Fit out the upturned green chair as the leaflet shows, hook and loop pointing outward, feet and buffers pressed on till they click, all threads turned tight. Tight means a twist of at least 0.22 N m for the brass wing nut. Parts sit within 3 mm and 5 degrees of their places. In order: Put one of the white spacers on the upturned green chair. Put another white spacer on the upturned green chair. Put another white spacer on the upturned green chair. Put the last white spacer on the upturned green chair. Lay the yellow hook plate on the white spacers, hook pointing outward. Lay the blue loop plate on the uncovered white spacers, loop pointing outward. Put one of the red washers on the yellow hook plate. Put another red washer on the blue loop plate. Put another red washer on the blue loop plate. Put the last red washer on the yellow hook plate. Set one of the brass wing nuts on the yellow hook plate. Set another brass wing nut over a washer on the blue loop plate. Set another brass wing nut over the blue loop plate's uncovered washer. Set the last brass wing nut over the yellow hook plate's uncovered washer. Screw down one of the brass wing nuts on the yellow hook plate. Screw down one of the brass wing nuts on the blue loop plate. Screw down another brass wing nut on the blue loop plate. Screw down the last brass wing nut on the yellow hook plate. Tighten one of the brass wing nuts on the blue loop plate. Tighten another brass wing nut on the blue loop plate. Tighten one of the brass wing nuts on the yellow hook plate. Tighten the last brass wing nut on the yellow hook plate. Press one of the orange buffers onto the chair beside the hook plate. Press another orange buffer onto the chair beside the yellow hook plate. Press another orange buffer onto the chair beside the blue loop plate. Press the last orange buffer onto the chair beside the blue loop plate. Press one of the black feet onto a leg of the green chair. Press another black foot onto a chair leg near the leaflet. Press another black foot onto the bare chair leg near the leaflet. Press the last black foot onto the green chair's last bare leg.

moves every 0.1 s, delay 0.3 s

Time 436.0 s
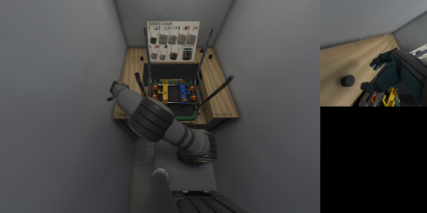C562 R441654350510599500472503596043t513512605i520567606m506567606e490565274 E500562

hold
hold
hold
hold
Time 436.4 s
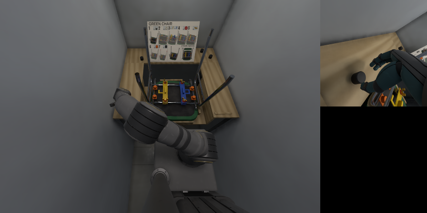C562 R441661348509600500471502596043t513512605i520567606m506567606e487568273 E500562

hold
hold
R501500502
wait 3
R501508502
R501517503
R501523503
R501523502
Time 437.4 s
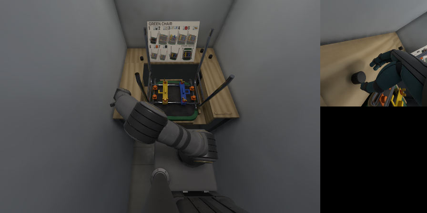C562 R441662348509600500471502596043t513512605i520567606m506567606e486568273 E500562

R501520501
R501516501t500504500i500497500m500497500
R501511501t500506500i500495500m500495500
R501507501i500495500m500495500
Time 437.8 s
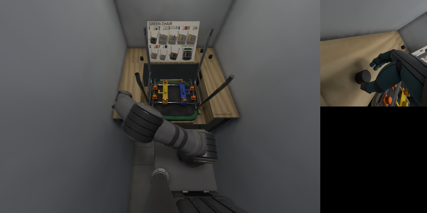C562 R441668349509600500471503596043t513512605i520567606m506567606e484572274 E500562

Rt500505500i500494500m500494500
Rt500504500i500494500m500494500
Rt500504500i500494500m500494500
Rt499504500i500494500m500494500
